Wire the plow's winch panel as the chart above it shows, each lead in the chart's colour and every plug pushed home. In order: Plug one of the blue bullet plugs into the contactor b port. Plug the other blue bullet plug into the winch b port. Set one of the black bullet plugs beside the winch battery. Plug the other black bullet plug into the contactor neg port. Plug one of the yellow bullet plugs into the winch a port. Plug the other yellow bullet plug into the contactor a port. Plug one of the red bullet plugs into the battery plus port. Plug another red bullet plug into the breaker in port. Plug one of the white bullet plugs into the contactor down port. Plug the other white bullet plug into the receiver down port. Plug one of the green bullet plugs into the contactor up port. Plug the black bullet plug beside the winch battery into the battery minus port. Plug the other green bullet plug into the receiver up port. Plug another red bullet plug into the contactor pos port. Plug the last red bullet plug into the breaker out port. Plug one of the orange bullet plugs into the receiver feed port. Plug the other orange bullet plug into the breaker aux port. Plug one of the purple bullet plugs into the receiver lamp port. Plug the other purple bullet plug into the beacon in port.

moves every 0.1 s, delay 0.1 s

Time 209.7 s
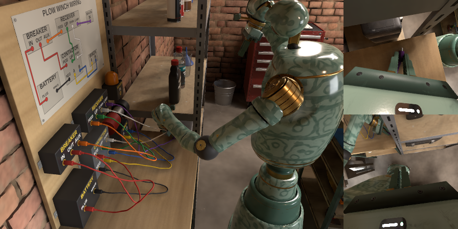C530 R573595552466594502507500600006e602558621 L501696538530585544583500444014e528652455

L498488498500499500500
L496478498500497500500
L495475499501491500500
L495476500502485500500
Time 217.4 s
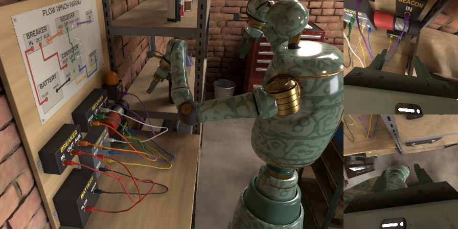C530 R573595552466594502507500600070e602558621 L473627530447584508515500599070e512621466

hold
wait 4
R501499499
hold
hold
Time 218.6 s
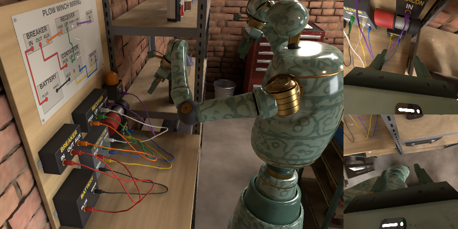C530 R573595552466594502507500600070e602558621 L473627530448585508515500599070e512621466

hold
hold
hold
hold
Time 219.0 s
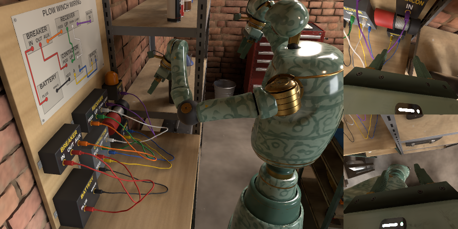C530 R573595552466594502507500600070e602558621 L473627530448585508515500599070e512621466

done
